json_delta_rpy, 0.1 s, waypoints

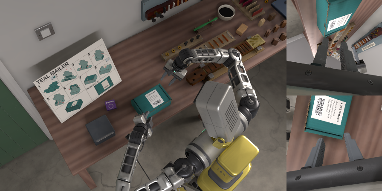R 451 -78 168, 16 39 -91, 92 27 28, 40. L 369 128 159, 38 -72 -58, 76 -11 64, 24. Base. Camera -59 572 1638, 32 -30 -90, -68 -74 1

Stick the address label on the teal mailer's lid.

{"right": {"position": {"x": 0.7, "y": -1.9, "z": 0.8}, "rotation": {"roll": 0.4, "pitch": -0.2, "yaw": 0.4}}, "left": {"position": {"x": 0.1, "y": -0.4, "z": -0.2}}, "base": {"forward": 0.0, "left": 0.1, "turn_left": 0.0}}
